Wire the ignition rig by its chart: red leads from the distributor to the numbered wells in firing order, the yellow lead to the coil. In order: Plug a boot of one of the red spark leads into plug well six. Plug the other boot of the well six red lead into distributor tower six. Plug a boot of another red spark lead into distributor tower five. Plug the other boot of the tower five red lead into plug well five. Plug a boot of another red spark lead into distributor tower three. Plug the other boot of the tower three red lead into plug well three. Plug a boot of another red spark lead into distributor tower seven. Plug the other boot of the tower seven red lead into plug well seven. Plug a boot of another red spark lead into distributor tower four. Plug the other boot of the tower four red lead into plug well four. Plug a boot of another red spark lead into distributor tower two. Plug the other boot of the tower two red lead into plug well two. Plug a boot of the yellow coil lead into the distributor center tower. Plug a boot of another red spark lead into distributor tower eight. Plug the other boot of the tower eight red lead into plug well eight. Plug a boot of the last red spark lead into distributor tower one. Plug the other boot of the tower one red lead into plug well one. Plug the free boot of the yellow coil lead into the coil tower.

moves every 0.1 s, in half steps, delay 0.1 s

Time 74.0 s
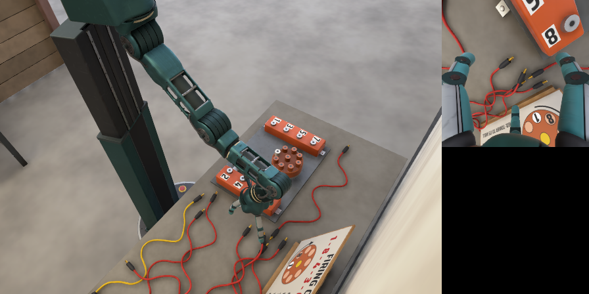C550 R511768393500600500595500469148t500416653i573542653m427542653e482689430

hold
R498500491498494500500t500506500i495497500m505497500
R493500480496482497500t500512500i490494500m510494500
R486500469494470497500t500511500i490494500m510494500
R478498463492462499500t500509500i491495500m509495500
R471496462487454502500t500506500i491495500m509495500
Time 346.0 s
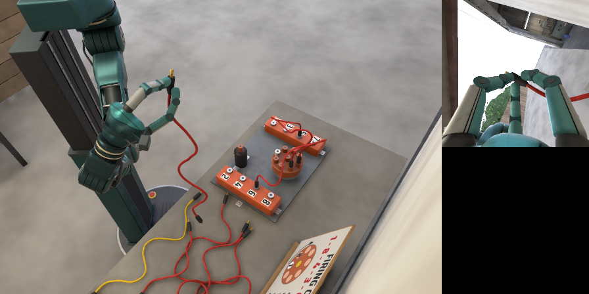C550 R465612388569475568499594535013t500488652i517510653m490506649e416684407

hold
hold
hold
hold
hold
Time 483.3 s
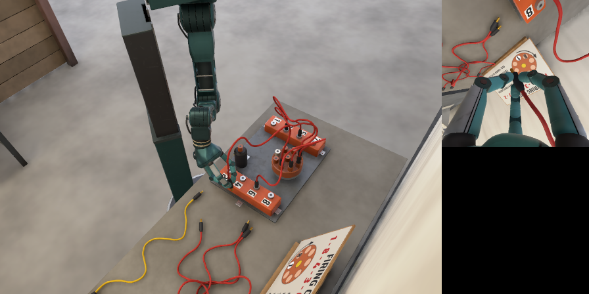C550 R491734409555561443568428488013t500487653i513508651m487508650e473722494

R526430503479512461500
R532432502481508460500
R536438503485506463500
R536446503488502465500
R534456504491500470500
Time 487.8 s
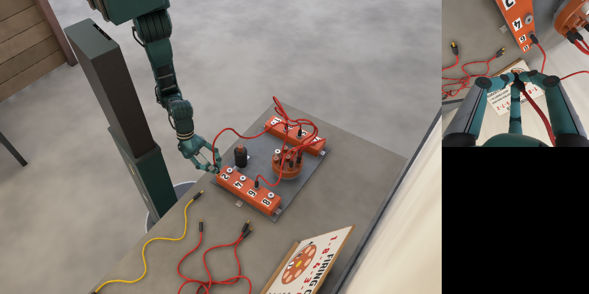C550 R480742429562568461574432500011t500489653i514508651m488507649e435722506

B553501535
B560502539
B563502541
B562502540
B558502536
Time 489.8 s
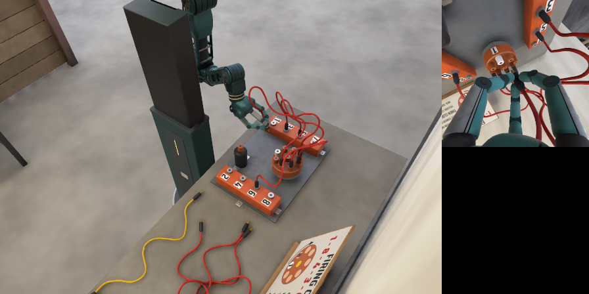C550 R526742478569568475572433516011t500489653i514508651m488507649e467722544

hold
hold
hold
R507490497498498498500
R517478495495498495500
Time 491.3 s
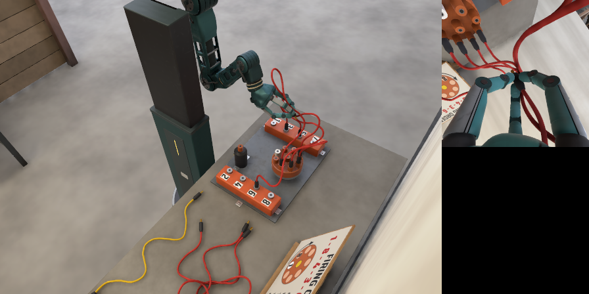C550 R550719471582546465554418520011t500489653i514508651m488507649e477722530

R545466510515522472500
R537474517517520477500
R529482520516516481500
R523488517513512484500
R513492508508506491500
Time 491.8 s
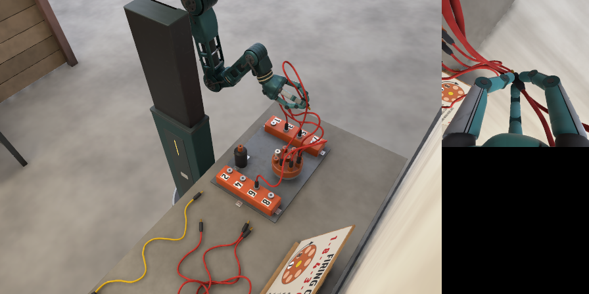C550 R560712474582534455537407499011t500489653i514508651m488507649e481722528

hold
R500500500
hold
R500500500500500500500
R502498502500502498500
R508496510505506495500
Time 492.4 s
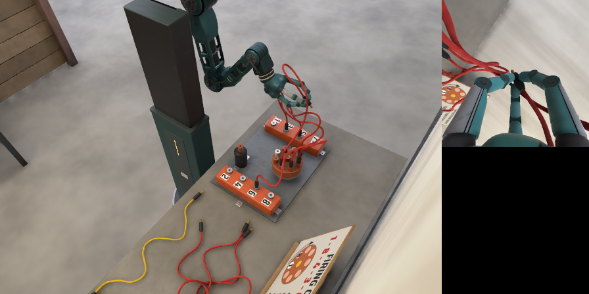C550 R562711475582533454535406496011t500489653i514508651m488507649e482722528

R517492517512510490500
R524488525517516485500
R529486530522518482500
R532486536528522479500
R533488541535526478500
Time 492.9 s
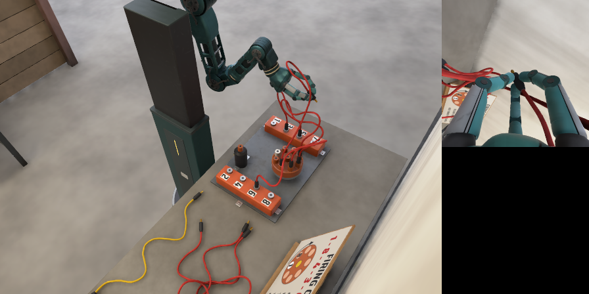C550 R567708480580530448522405479011t500489653i514508651m488507649e484722528

R539496542538528481500
R545506541539528485500
R552516538540530491500
R555526535541530498500
R551534530540532501500
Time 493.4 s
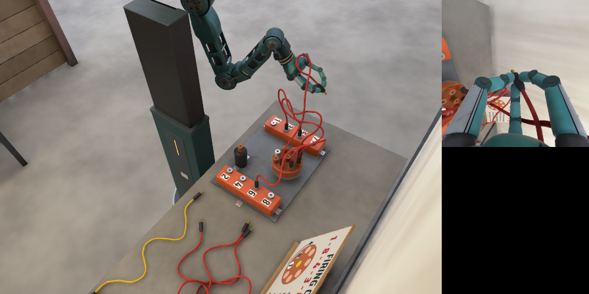C550 R578710490568540439499417445011t500489653i514508651m488507649e493720528

R547542523539534507500
R540546514536536513500
R533552506531538518500
R526562501529536522500
R521572498526534525500
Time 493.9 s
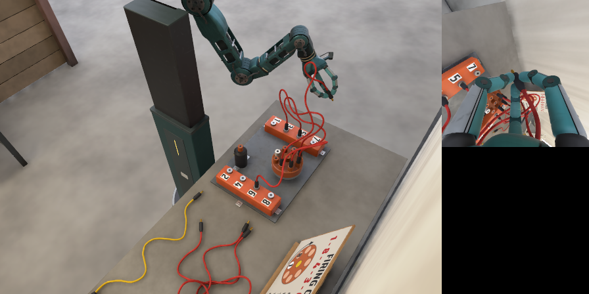C550 R588723495542566437484437424011t500489653i514508651m488507649e508715527

R515580497521532526500
R511586496517528530500
R505588493514520533500
R496586489511514537500
R482576478510510534500
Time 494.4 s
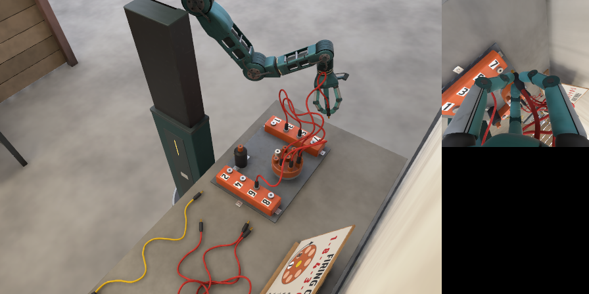C550 R591746493505582443480445419011t500489653i514508651m488507649e521708525

R471564470508510532500
R464550465509510528500
R465538467506508522500
R471528472505506515500
R477518481504506511500
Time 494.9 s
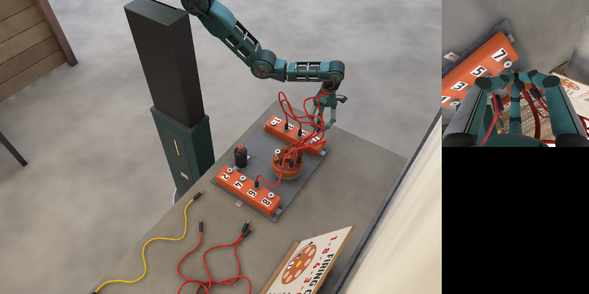C550 R582760486479583449487446417011t500489653i514508651m488507649e528701519

R484512487503504507500
R491506492501502504500
R494502497502502502500
hold
hold
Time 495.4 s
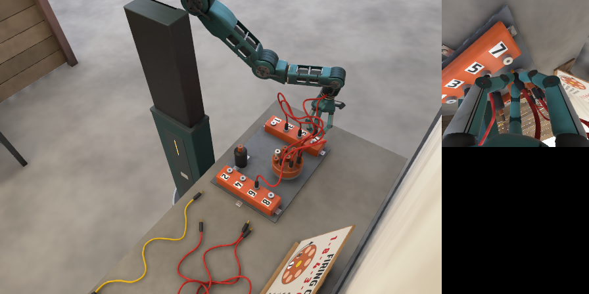C550 R579762483473583451487447416011t500489653i514508651m488507649e529699516

R500500500
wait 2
R500504500501506494500
R500508498502514488500
R500510498503518486500
R502510498503516486500
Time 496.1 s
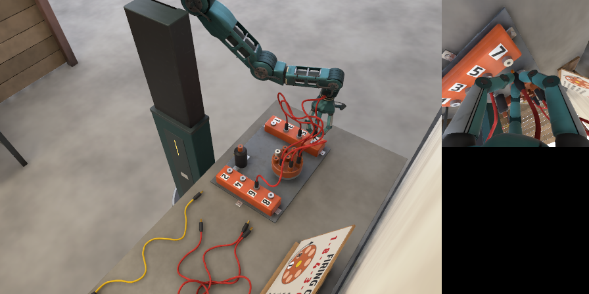C550 R579764483474585454479448417011t500489653i514508651m488507649e528700516

R502512500503516486500
R500510500503516486500
R500510500
R500510500
R500508500
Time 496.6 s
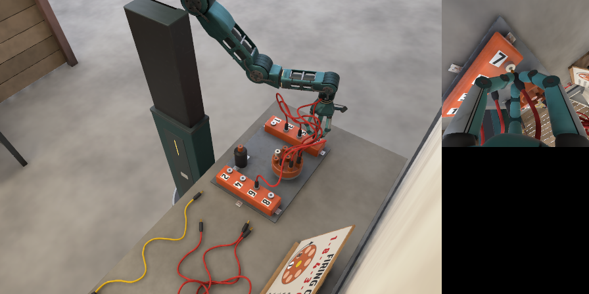C550 R579767483477588458465453419011t500489653i514508651m488507649e524703516

R500508500
R500510500
R500510500
R500510500
R500510500
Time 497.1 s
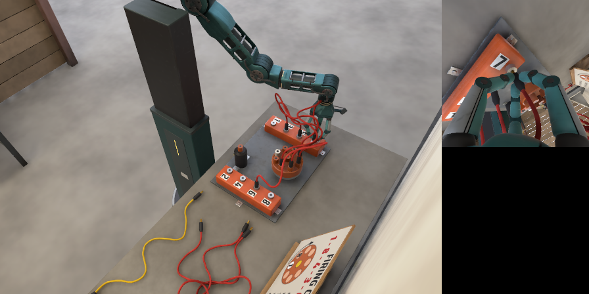C550 R579769483477588458465453419011t500489653i514508651m488507649e524703515

R500510500
R500510500
hold
hold
hold
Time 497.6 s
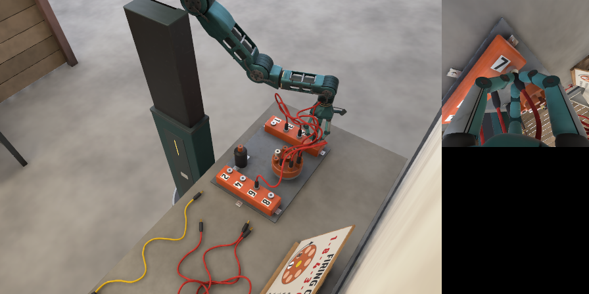C550 R579770483478588458465452419011t500489652i514508651m488507649e525703515

Rt500497500
Rt500496500
Rt500495500
Rt500497499
Rt500501500
hold
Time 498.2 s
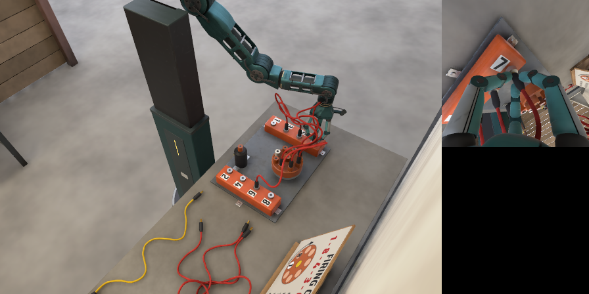C550 R579770483478588458465452419014t500484652i514508651m488507649e525703515

hold
hold
hold
hold
hold
R502504502493502503500
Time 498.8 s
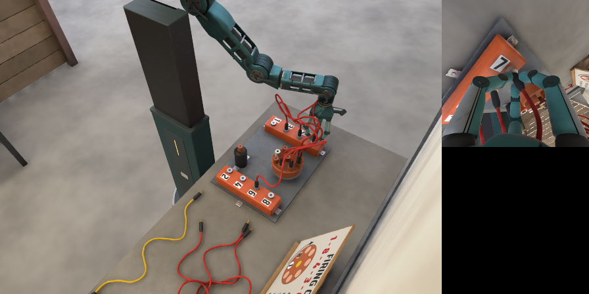C550 R579770483478588458465452419013t500486653i514508651m488507649e524703515

R502504502487502506500
R504506503484502507500
R504506503484502509500
R502504502484502509500t500503500
R502504500484502507500t500504499
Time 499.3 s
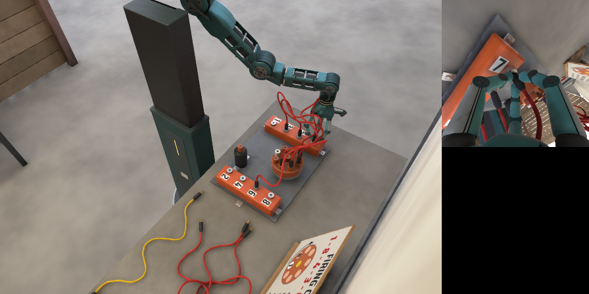C550 R579771483471581448467441427013t500486653i514508651m488507649e527701518

R502504500489500504500t500506499
Rt500507498
Rt500507497
Rt500507496
hold
hold
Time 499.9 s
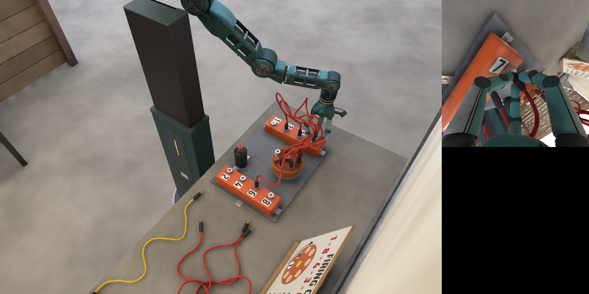C550 R579771483470577444468436430013t500487653i514508651m488507649e529700520

Rt500501500i485492492m513493493
Rt500500501i495497498m505497498
Rt500499500i501500500m499500500
hold
Rt500498499i501501499m499501499
Rt500497500i502501500m499501500
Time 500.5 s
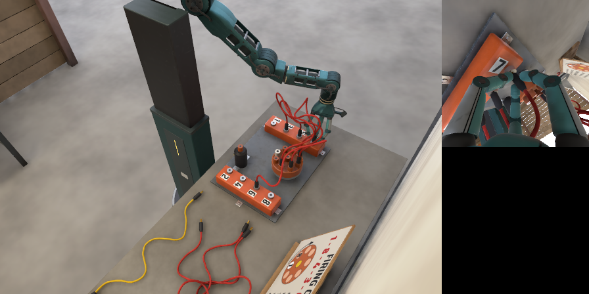C550 R580771483470577443468436430016t500486652i516509652m486508650e529700520

Rt500496501i502501500m498501500
Rt500497500
R500498500t500499500i499500500
R500490500498504498500i498499500
R500482500498506498500
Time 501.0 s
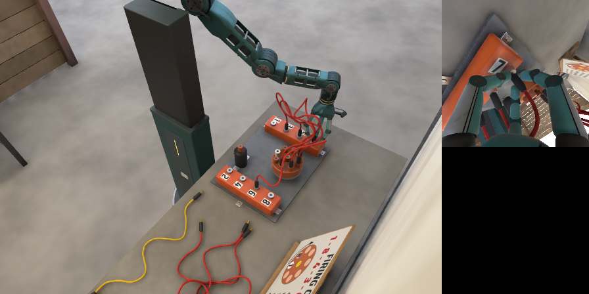C550 R580771483469577443468436431021t500482653i517510651m484509650e529700520

R502478500499506496500
R502478500497506495500
R500486500
hold
Rt500497500i501501500m499501501
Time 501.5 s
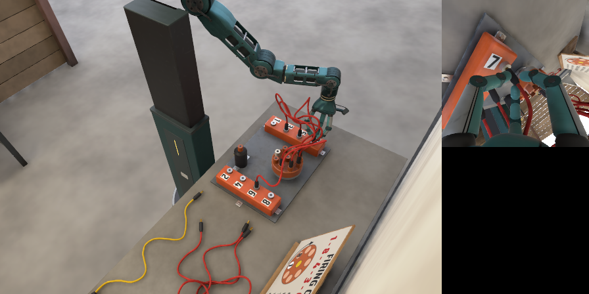C550 R580766483469576443462436433020t500483653i516509651m483510650e527702520

Ri502501501m499501502
Rt500497500m499501503
hold
hold
hold
Ri492495500m509495500
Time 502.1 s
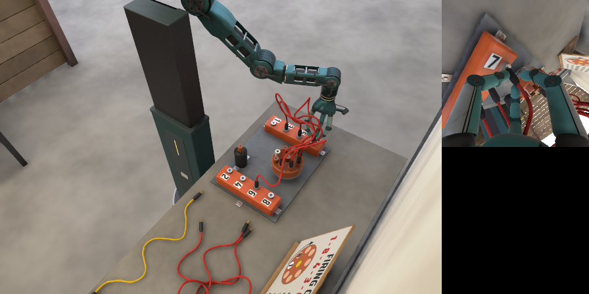C550 R580766483469576443463435434025t500479653i517510652m482510653e528702520

Ri481489489m519489489
Ri481489489m519489489
Ri482489488m518489488
Ri482490488m518490488
hold
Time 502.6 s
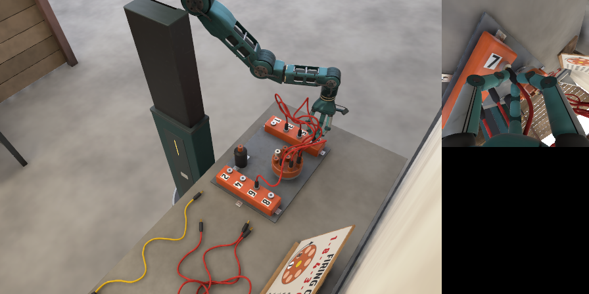C550 R580766483469576443463435434014t500479653i510506650m489507651e527702520

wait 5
R502498502
hold
hold
hold
R502504498
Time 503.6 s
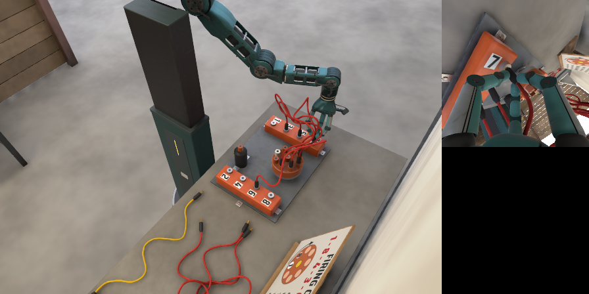C550 R580766483469576443463435434014t500479653i510506650m489507651e528702520

R501510496
R499516496
R499524496
R498530498
R496534497
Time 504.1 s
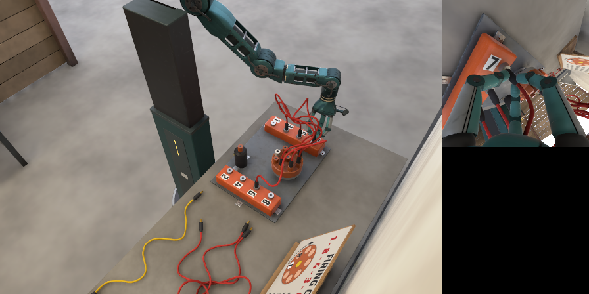C550 R580767482469576443462435434014t500479653i509505649m488507650e529701520

R496534499
R498526500
R499510504
R501500506
R503496507
